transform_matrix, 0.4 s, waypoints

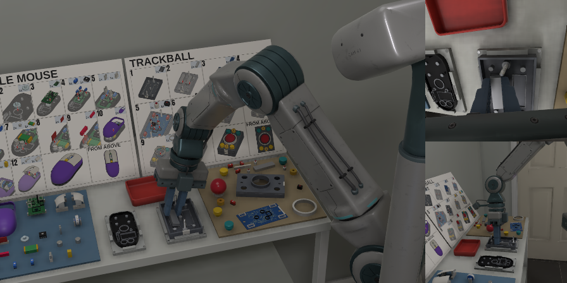R 574 137 851, 4 26 -97, -33 -91 -26, 15. Camera -543 784 1857, 70 -47 -54, -57 -82 -2
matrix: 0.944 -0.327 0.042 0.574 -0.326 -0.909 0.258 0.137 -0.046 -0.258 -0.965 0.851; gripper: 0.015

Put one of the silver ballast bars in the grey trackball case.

matrix: 0.944 -0.326 0.042 0.575 -0.326 -0.909 0.259 0.135 -0.046 -0.258 -0.965 0.850; gripper: 0.025
